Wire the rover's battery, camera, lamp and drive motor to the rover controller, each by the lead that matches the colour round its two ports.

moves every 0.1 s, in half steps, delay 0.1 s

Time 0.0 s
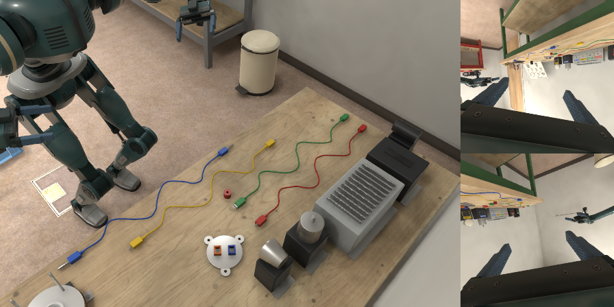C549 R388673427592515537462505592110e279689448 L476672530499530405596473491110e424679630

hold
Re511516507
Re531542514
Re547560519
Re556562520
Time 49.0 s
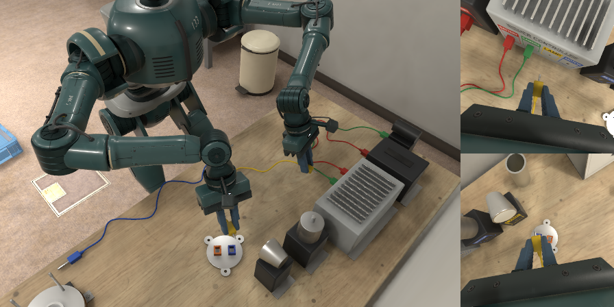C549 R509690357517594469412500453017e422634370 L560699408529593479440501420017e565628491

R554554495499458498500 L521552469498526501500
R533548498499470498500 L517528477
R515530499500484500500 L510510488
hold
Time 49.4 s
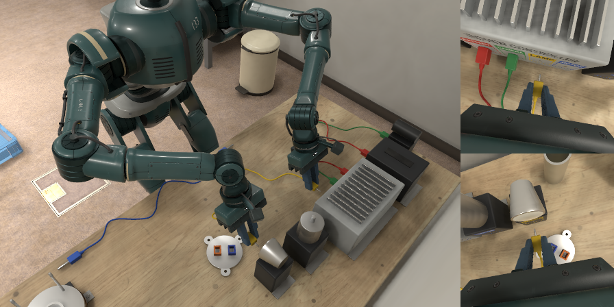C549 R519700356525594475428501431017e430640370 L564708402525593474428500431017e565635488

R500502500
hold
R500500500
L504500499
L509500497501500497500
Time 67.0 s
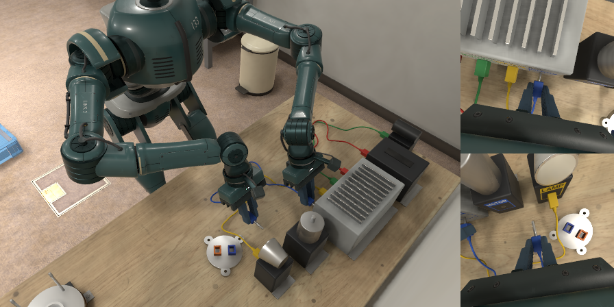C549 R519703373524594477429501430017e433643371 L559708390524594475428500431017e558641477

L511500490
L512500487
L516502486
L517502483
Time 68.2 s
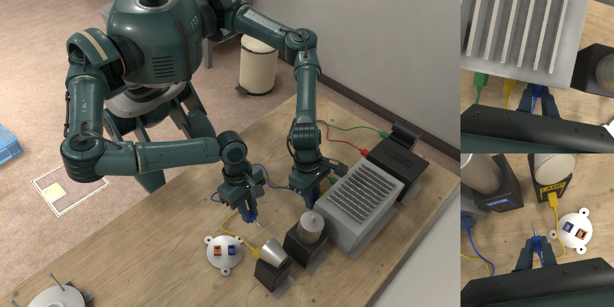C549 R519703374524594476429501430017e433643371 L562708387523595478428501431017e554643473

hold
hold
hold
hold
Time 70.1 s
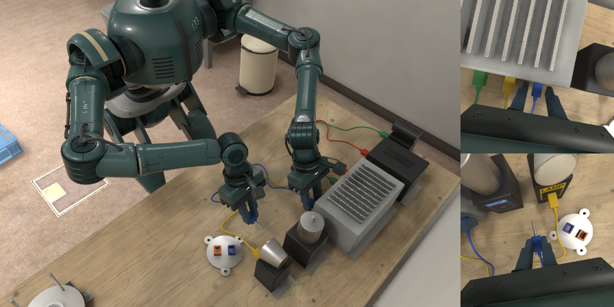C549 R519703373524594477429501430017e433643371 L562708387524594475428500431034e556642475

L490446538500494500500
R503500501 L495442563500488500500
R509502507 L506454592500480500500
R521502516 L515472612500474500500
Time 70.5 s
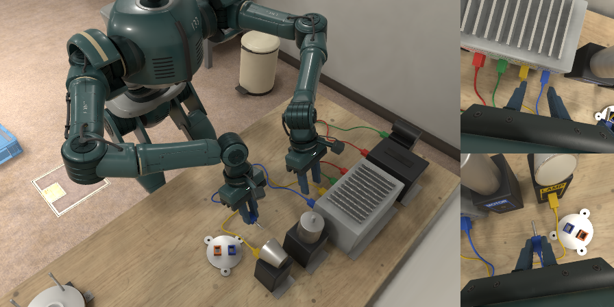C549 R520703373524594477429501430017e433643371 L560697397526593476432500427042e561635482

R534504524 L522486620500472500500
R545506530 L524492623500472500500
R551510530 L524496623500472500500
R552512526 L522498624502470499500
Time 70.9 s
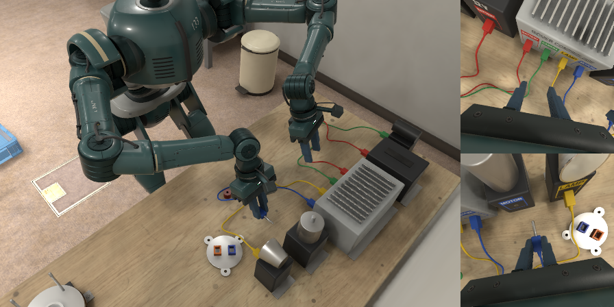C549 R527705378524594476429500430017e440643373 L565694422531593480447500415042e570630501

R540514511 L522498624502470499500e517492598
R528514496 L521498622500472500500e510494603
R517512489 L521498622500472500500
R512510491 L520498618502472499500
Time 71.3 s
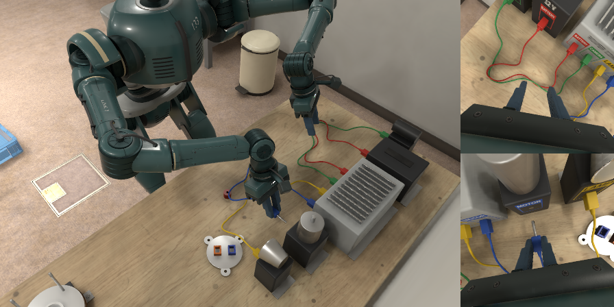C549 R535708380524594477429500430017e449645376 L569693448535593487466499406042e574629523

R504504494 L516496596502476499500
L511496571502482499500
L507498538
L503500514501496502500
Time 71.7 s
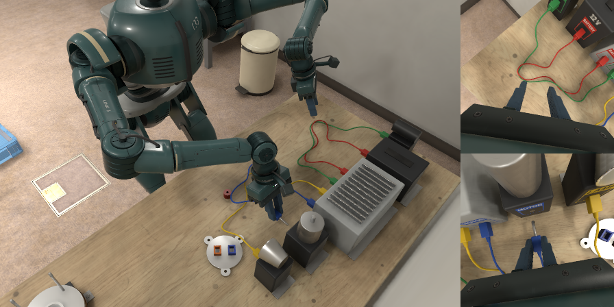C549 R536708379524594476429501430017e450646377 L572692466537593492481500402042e573631541

hold
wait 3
R501500502
hold
hold
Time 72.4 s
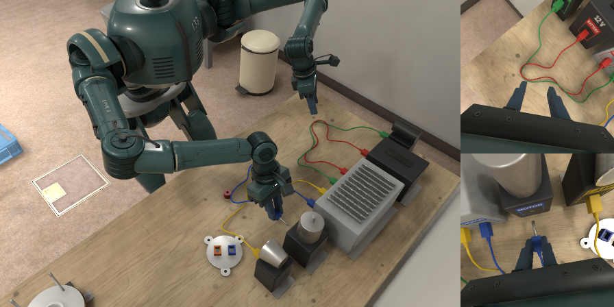C549 R536708379524594476429501430017e450646377 L572692467536593493482500402042e573631543

hold
R501502497
R502502495
R504500492
R505500492499500503500
R505500492
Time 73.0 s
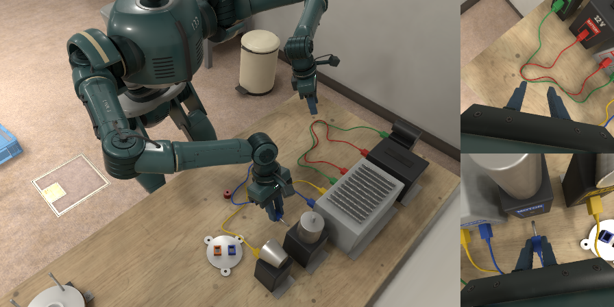C549 R537709378524594476429500430017e450646377 L572692467536593493481500402042e573631543

R504500492
R504500492
R505500492
R508500493
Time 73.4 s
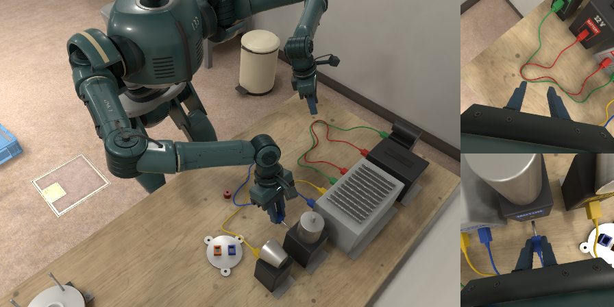C549 R538709376523594476429499430017e451646377 L572692467536593493481500402042e573631543

R507500491
R507500491
R508500493
R508500493
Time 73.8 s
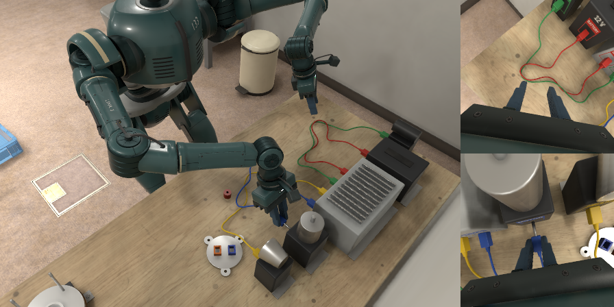C549 R539709375523594476429499430017e453646378 L572692467536593493481500402042e573631543

R509502490
R507502491
R508502493
R509504490
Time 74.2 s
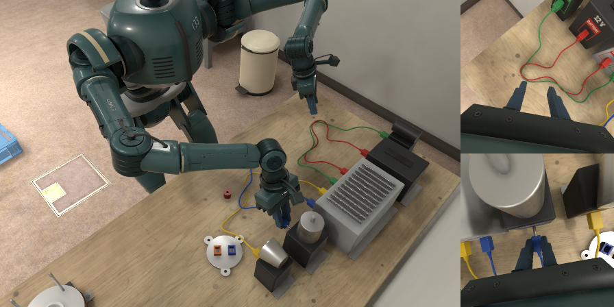C549 R541708373523594476429499430017e454646379 L572692467536593493481500402042e573631543

R510504488499500498500
R509504490
R509502490
R512502487 L502502499
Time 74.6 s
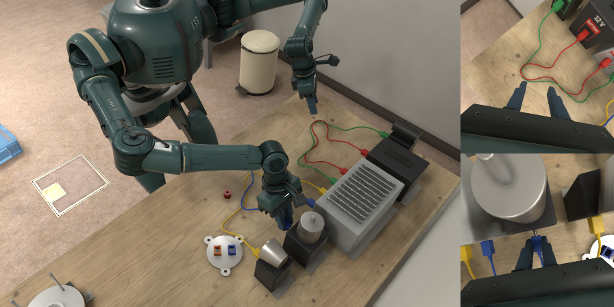C549 R542708372523594476429499430017e455647379 L572692467537593493481500402042e573631543

R513504484
R517504483
R515504484
R514504486
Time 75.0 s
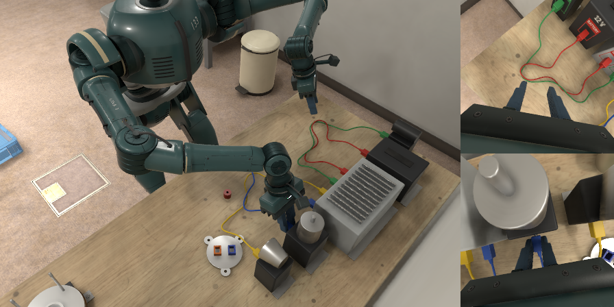C549 R544708370523594476429499430017e456647380 L572692467537593493481500402042e573631543

R514504486
R517504483
R520504478
R523504475
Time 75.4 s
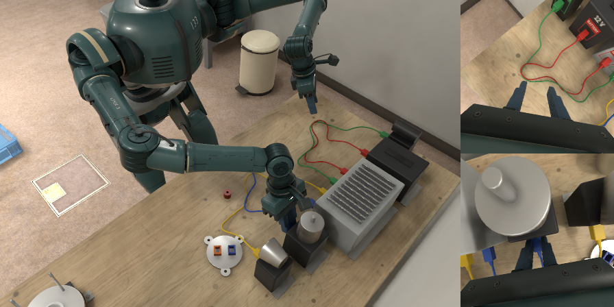C549 R544708370522595476429499430017e458647381 L572692467537593493481500402042e573631543

R503504497499500498500
hold
R504504499497500497500
hold
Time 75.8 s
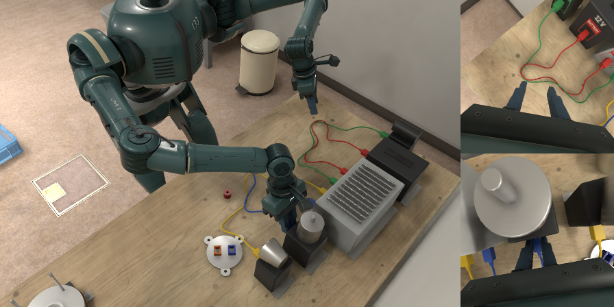C549 R544708370521595477429499430017e457647381 L573692467536593493482500402042e573631543

hold
hold
R504502499499498496500
R501502502
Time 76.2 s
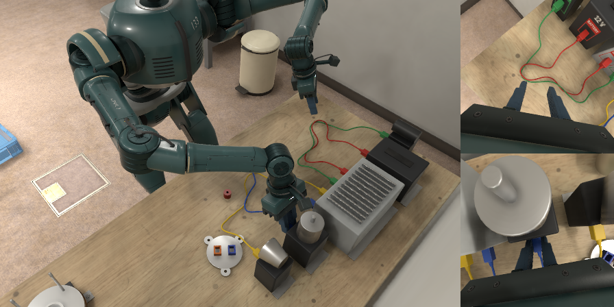C549 R544709370522595476428499430017e457647381 L572692467536593493481500402042e573631543

hold
hold
hold
R501502502500500500517
hold
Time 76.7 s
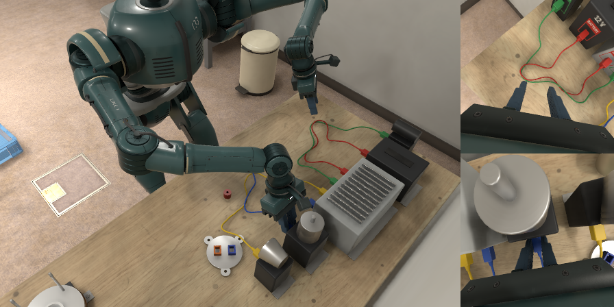C549 R544709370523594475429499430017e457647380 L572692467536593493481500402042e573631543

hold
hold
hold
hold
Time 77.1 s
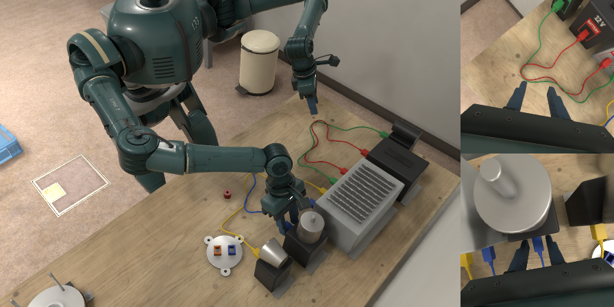C549 R544709370523594476429499430034e457647380 L572692467536593493481500402042e573631543

hold
hold
hold
R499500498
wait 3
R494484506
R488466513500500500516
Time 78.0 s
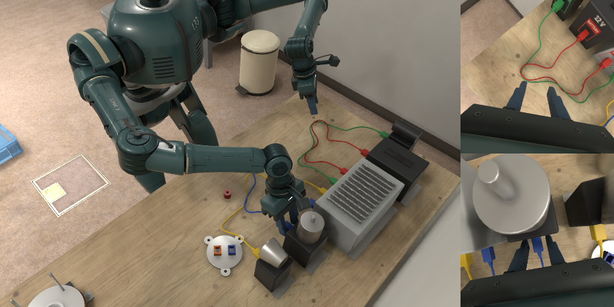C549 R544709370523594475429499430034e456647380 L572692467536593493481500402042e573631543

R477446523
R466438536
R451436552
R440440562
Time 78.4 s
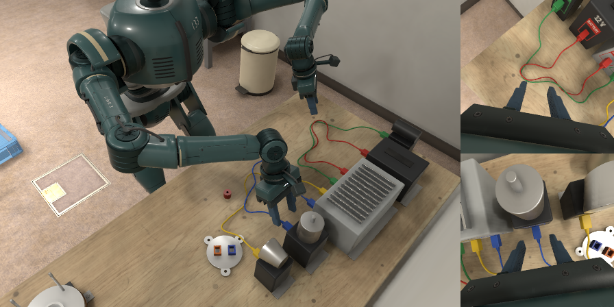C549 R539699374523594475429499430050e452642378 L573692467536593493481500402042e573631543

R435442566
R437448566
R448458555
R461468540
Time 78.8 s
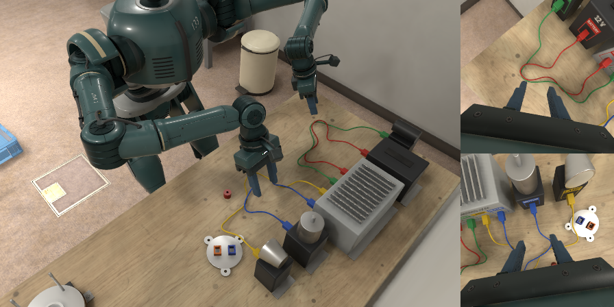C549 R526687388524594475429499430050e443635374 L572692467536593493481500402042e573631543

R478484521
hold
hold
hold
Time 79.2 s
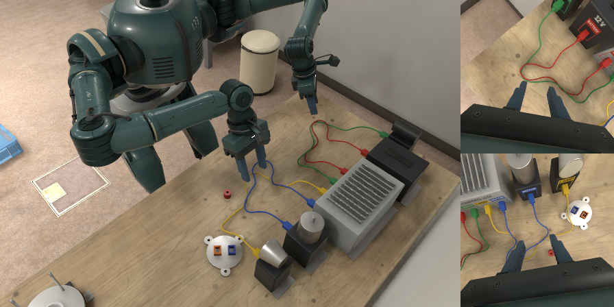C549 R521682393523594475429499430050e440632374 L572692467536593493481500402042e573631543

hold
hold
hold
hold
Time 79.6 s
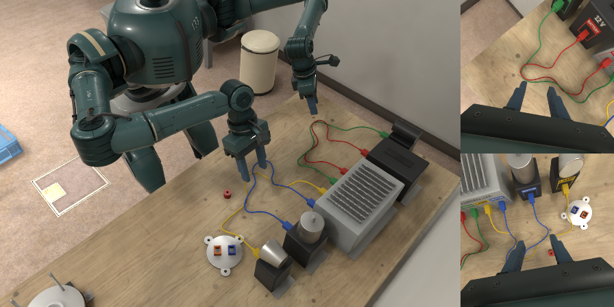C549 R521683393523594475429499430050e440632374 L572692467536593493481500402042e573631543

hold
hold
hold
hold
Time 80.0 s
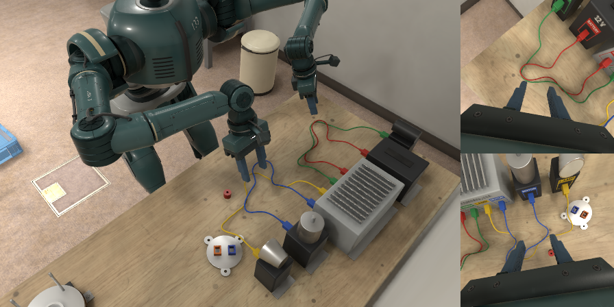C549 R521683393523594475429499430050e440632374 L572692467536593493481500402042e573631543

done
